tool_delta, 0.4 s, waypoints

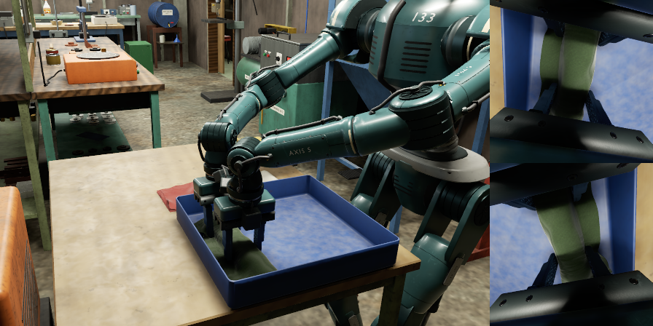R -39 497 857, 5 100 -6, -91 2 -41, 52. L 4 496 770, -2 100 8, 92 -1 38, 53. Base. Camera 518, 1 37 93, 100 -2 0

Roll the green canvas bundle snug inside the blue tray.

R500504501500501501499 L500496502501500501498 B500499501
